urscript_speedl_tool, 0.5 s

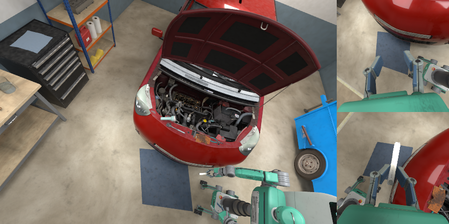R 617 1324 102, -54 84 -3, -6 0 100, 15. L 632 1285 -139, -21 77 60, 94 0 33, 50. Base. Camera 1633, 17 87 46, 98 -19 0

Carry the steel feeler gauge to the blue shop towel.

speedl(in_tool([-0.002, 0.002, -0.002, 0.00, 0.00, 0.00]), a=5) # right
rq_move(255) # right
speedl(in_tool([0.002, 0.003, 0.000, 0.00, 0.00, 0.00]), a=5) # left
rq_move(144) # left
set_base([0.036, 0.015, 0.000])
